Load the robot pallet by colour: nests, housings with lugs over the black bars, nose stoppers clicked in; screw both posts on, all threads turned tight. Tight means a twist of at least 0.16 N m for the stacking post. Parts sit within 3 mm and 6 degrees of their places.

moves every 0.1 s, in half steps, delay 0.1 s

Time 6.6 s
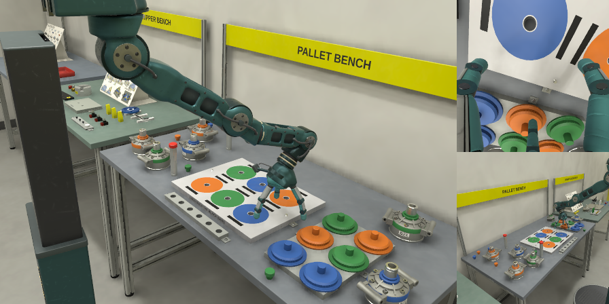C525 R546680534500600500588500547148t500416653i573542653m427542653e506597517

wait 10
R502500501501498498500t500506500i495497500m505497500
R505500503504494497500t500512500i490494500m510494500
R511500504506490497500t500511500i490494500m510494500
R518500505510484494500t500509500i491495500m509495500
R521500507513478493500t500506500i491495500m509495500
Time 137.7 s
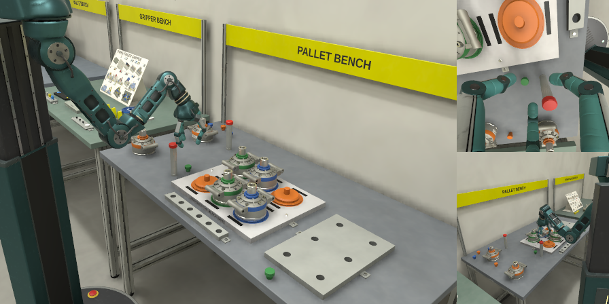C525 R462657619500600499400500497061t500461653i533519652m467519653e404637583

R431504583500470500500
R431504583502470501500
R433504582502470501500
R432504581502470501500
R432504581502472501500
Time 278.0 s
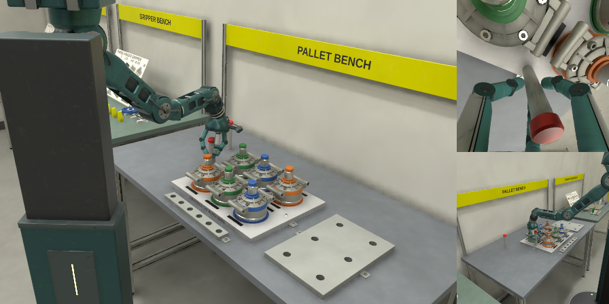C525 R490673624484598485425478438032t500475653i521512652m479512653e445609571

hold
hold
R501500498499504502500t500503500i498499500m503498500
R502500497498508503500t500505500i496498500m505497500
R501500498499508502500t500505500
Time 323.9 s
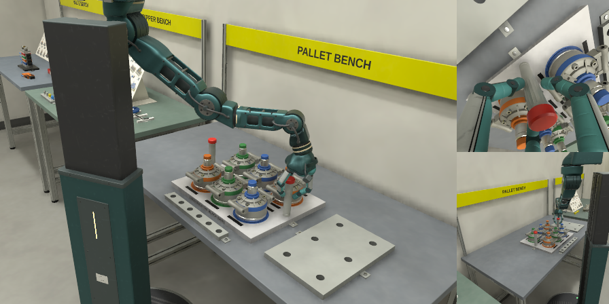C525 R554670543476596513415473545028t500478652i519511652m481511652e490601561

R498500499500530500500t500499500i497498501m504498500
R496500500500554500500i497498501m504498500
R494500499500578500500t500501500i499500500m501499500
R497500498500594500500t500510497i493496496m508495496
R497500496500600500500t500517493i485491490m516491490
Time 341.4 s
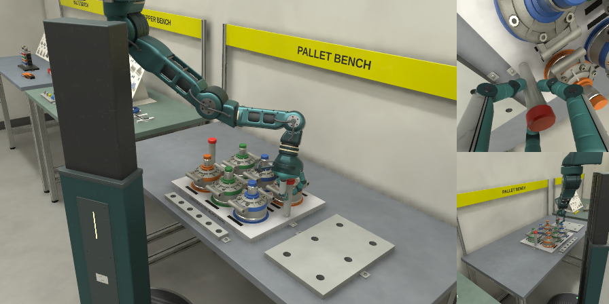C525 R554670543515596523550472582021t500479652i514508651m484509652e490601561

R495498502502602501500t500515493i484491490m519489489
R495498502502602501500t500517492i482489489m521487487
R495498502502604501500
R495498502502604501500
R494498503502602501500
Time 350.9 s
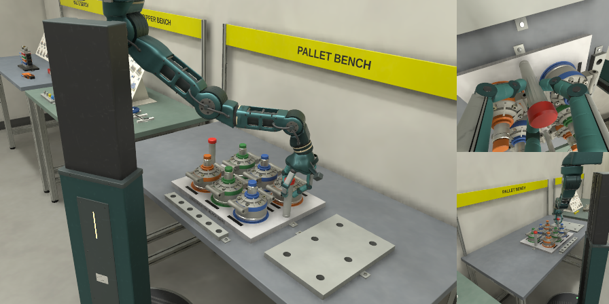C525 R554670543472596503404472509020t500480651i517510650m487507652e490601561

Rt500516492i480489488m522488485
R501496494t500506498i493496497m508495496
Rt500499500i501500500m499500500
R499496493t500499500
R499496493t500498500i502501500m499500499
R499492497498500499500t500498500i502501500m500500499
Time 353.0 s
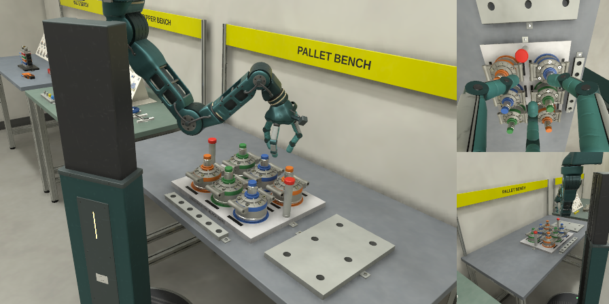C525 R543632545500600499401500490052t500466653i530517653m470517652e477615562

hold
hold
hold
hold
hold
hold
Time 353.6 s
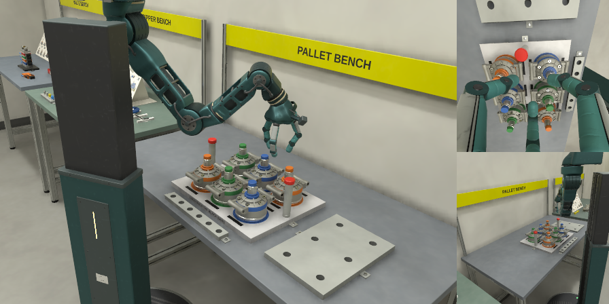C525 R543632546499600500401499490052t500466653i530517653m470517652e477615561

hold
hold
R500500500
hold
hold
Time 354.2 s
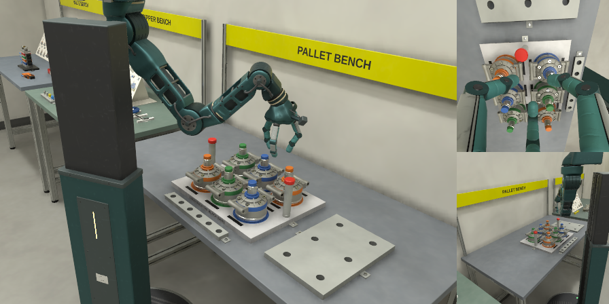C525 R543633546499600500401499490052t500466653i530517653m470517652e477615561

done
